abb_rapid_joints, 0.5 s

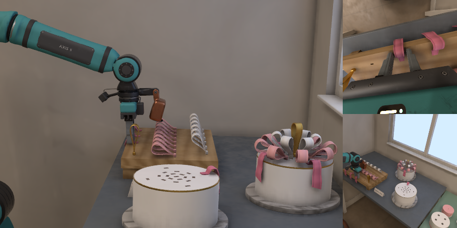R joints 20 -13 121 0 69 0, 496 -156 80, 5 -2 -100, 34 94 0, 33. Base. Camera 38 -1865 521, 32 93 -20, 95 -32 3
MoveAbsJ [19.6,-12.8,120.7,-0.2,68.7,0.1], vmax, fine, tool0;
g_MoveTo 33.2;
Set_base [0.0,0.0,0.0];

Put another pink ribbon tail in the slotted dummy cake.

MoveAbsJ [19.6,-12.9,120.9,-0.2,68.4,0.1], vmax, fine, tool0;
g_MoveTo 25.2;
Set_base [0.1,0.0,0.0];
